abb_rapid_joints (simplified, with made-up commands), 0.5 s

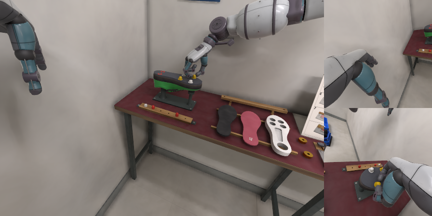R joints 94 62 -104 87 124 -53 -71, 662 -351 161, 0 -1 -100, 19 98 -1, 7, tips 24 39 133, 27 78 136, 9 54 92. L joints 34 31 -3 136 32 -115 26, 537 269 336, 0 0 -100, -100 0 0, 119, tips 21 13 152, 30 -130 154, 6 -130 154. Torso joints 554. Base. Camera 86 195 497, 69 -43 -58, -50 -86 4
T_ROB_R: MoveAbsJ [94.1,61.8,-103.9,87.1,124.5,-52.7,-70.9], v10, fine, tool0;
T_ROB_R: g_MoveTo 6.9;
T_ROB_R: Set_thumb [24.3,38.7,132.9];
T_ROB_R: Set_index [26.5,77.8,135.7];
T_ROB_R: Set_middle [8.9,54.2,92.3];
T_ROB_L: MoveAbsJ [33.6,30.5,-2.8,136.0,32.0,-115.0,25.8], v10, fine, tool0;
T_ROB_L: g_MoveTo 119.0;
T_ROB_L: Set_thumb [21.4,13.5,151.9];
T_ROB_L: Set_index [29.9,-129.6,153.6];
T_ROB_L: Set_middle [5.8,-130.1,154.5];
Set_torso [554.3];
Set_base [0.0,0.0,0.0];

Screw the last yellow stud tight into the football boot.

T_ROB_R: MoveAbsJ [93.8,46.8,-102.9,70.7,122.9,-91.7,-123.8], v150, fine, tool0;
T_ROB_R: g_MoveTo 7.0;
T_ROB_R: Set_thumb [24.3,39.2,133.7];
T_ROB_R: Set_index [26.6,77.4,136.2];
T_ROB_R: Set_middle [8.9,54.2,92.5];
T_ROB_L: MoveAbsJ [33.5,30.5,-2.7,136.1,32.1,-115.0,25.8], v10, fine, tool0;
Set_base [0.1,0.1,0.0];
